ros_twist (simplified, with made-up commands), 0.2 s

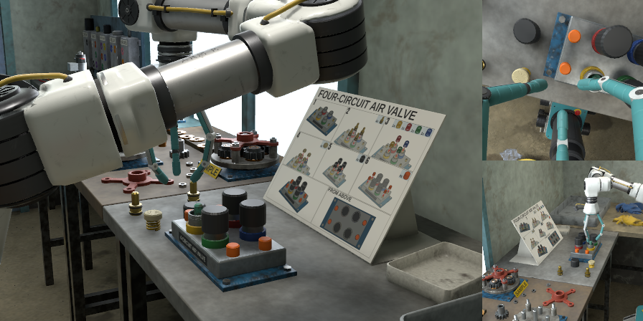R 412 106 131, 0 1 -100, -31 -95 -1, 46, tips 0 -30 200, 26 15 200, -25 14 200. Camera -18 -870 433, 48 84 -25, 87 -50 0

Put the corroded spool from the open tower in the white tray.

twist: {linear: {x: 0.030, y: -0.140, z: -0.036}, angular: {x: 0.00, y: 0.00, z: 0.00}}
gripper: {position: 0.046}
thumb: {thumb_x: 0.000, thumb_y: 0.000, thumb_z: 0.000}
index: {index_x: 0.000, index_y: 0.000, index_z: 0.000}
middle: {middle_x: 0.000, middle_y: 0.000, middle_z: 0.000}
